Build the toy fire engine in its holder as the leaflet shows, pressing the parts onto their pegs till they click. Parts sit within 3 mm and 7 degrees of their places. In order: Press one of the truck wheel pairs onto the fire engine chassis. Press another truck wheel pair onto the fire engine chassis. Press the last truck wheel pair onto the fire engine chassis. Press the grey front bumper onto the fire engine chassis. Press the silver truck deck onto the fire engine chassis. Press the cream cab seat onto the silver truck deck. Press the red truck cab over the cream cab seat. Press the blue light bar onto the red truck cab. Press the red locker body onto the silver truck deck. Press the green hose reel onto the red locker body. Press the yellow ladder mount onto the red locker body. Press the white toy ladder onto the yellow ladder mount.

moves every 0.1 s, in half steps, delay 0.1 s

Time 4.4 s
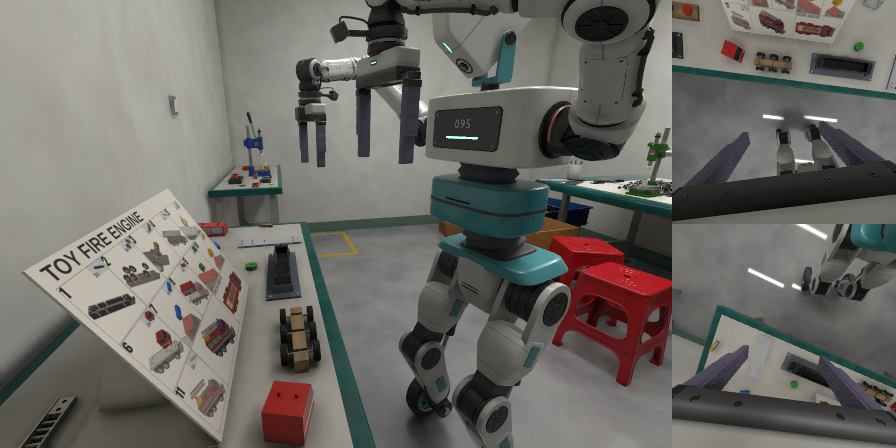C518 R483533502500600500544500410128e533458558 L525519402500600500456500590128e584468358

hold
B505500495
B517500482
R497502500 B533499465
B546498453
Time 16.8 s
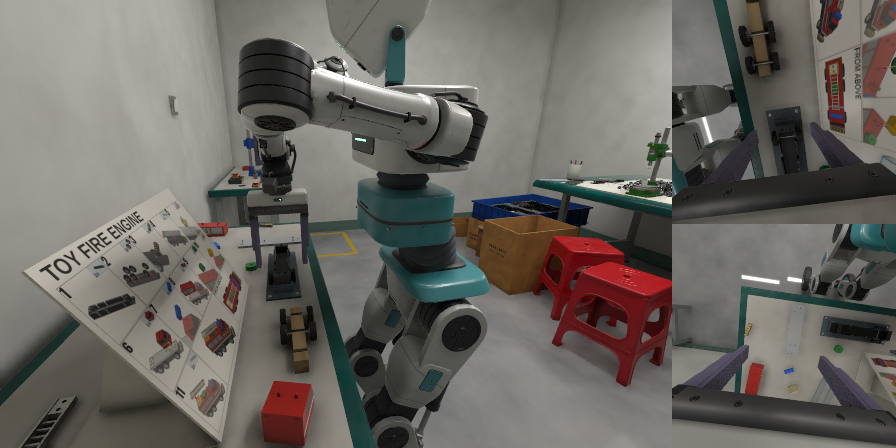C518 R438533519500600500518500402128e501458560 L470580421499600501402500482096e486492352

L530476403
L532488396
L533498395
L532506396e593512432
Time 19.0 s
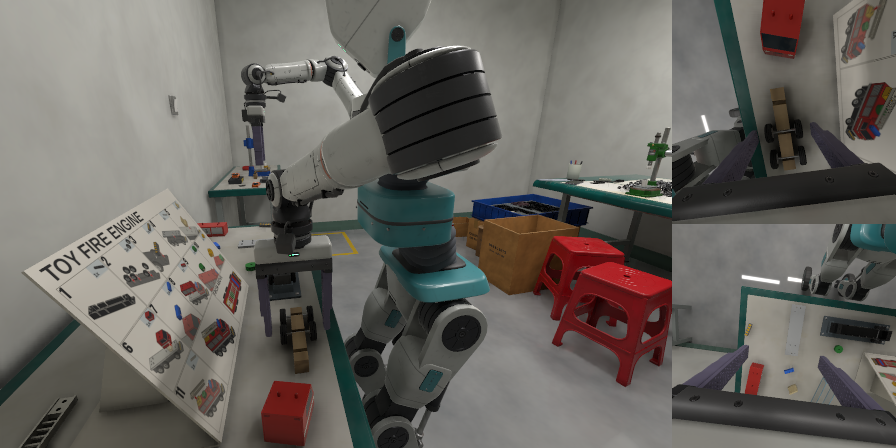C518 R438533519500600500518500402128e501457560 L484597377500600500402500482096e522502318

L500518500
hold
L499502499
hold
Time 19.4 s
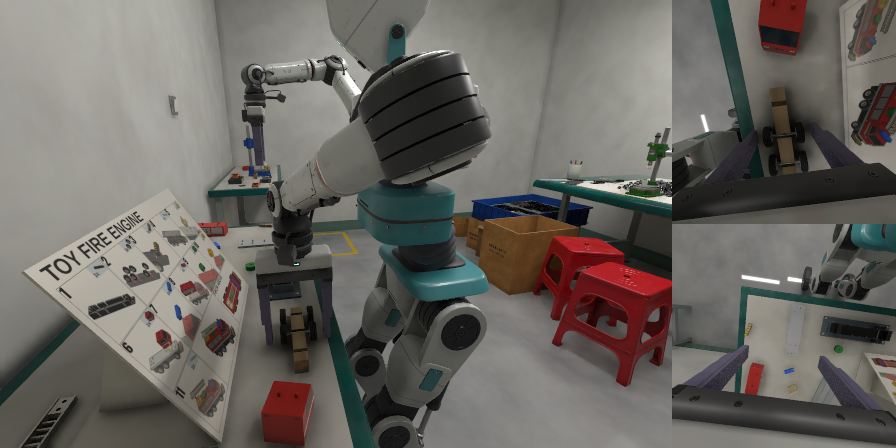C518 R438533519500600500518500402128e501457560 L484599377500600500402500481096e521503319

L500500500
L500500500500500500460
L500500500500500500460
L500500500500500500460
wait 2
L500500500500500500460
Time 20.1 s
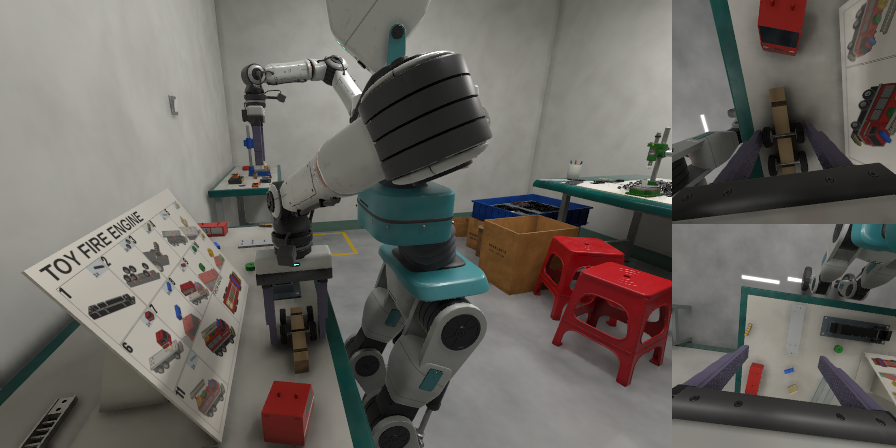C518 R438533519500600500518500402128e501457560 L484599377500600500402500481068e521503319

L500500500500500500490
L500498500500500500490
L500498500500500500490
L500492500
L500482500
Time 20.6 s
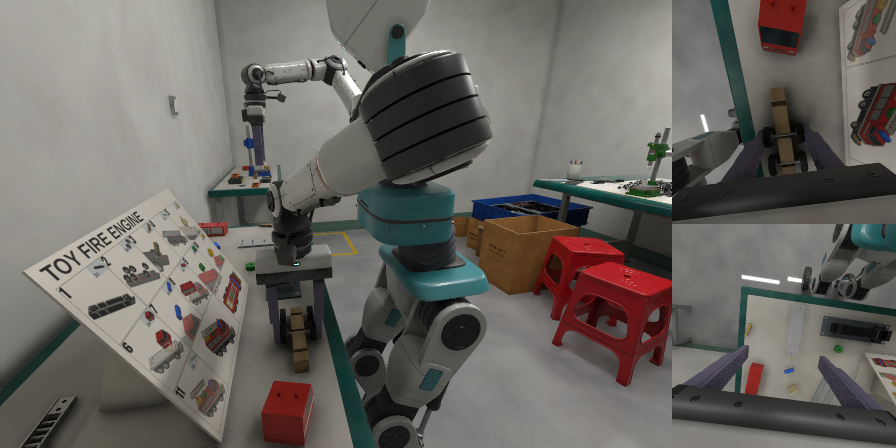C518 R438533519500600500518500402128e501457560 L484599377500600500402500481066e521503318

L500462503
L497444508
L494432522
L489428541
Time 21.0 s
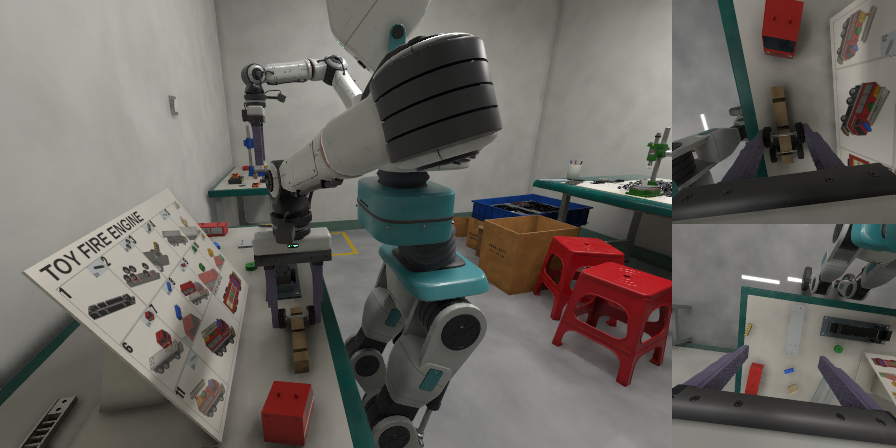C518 R438533519500600500518500402128e501457560 L483587380500600500402500481066e522499319

L482436563e442458535
L476446583e423460550
L473462597e413468565
L471478601e416476571
